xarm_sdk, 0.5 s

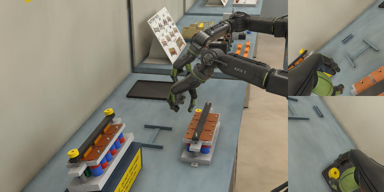R 553 -155 98, 0 -1 -100, 95 33 0, 21, tips 15 30 123, 23 67 125, 6 66 125, -10 43 56, -22 42 51. L 523 348 200, -1 0 -100, -98 18 1, 31, tips 15 -23 124, 24 -70 126, 7 -70 125, -10 -40 66, -21 -39 60. Base. Camera 460 1640 822, 14 -90 -40, -99 -14 -4
right.set_servo_cartesian([553.2, -155.1, 97.8, -179.9, 0.4, 109.1])
right.set_gripper_position(185)
right.move_thumb(14.6, 30.4, 123.3)
right.move_index(23.3, 66.8, 124.5)
right.move_middle(5.7, 65.8, 124.7)
right.move_ring(-10.5, 43.1, 55.8)
right.move_little(-22.1, 41.8, 50.7)
left.set_servo_cartesian([523.2, 348.1, 199.7, 179.6, -0.1, -100.5])
left.set_gripper_position(278)
left.move_thumb(15.0, -23.4, 124.4)
left.move_index(23.7, -69.7, 125.7)
left.move_middle(6.5, -69.9, 125.2)
left.move_ring(-9.6, -40.0, 65.8)
left.move_little(-21.5, -38.6, 59.7)
base.move(0.0, 0.0, 0.0)

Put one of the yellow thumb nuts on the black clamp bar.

right.set_servo_cartesian([502.9, -41.2, 122.8, -179.6, 0.4, 111.7])
right.set_gripper_position(50)
right.move_thumb(18.3, 57.3, 112.6)
right.move_index(21.9, 52.3, 119.9)
right.move_middle(5.8, 51.2, 118.8)
right.move_ring(-10.7, 43.4, 55.6)
right.move_little(-21.7, 41.7, 50.7)
left.set_servo_cartesian([523.1, 348.5, 199.5, 179.6, -0.1, -100.5])
left.move_thumb(14.5, -23.4, 124.2)
left.move_index(23.7, -69.5, 125.7)
left.move_middle(6.5, -69.8, 125.1)
left.move_ring(-9.7, -40.0, 65.4)
left.move_little(-21.3, -38.6, 59.7)
base.move(0.0, 0.2, 0.0)
